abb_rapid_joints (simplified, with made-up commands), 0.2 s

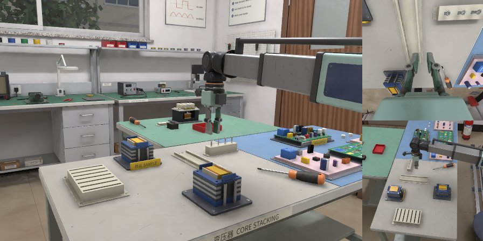R joints 8 94 154 154 0 -94 -8, 807 -110 123, 0 1 -100, 0 -100 -1, 20. Torso joints 611. Base. Camera 25 510 343, 83 -52 -19, -53 -85 2
MoveAbsJ [8.4,93.7,153.7,153.7,0.3,-94.0,-8.4], v10, fine, tool0;
g_MoveTo 20.4;
Set_torso [611.2];
Set_base [0.0,0.0,0.0];

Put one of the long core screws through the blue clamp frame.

MoveAbsJ [10.7,92.2,187.4,187.4,0.2,-92.3,-10.6], v800, fine, tool0;
g_MoveTo 21.0;
Set_base [0.0,-0.1,0.0];
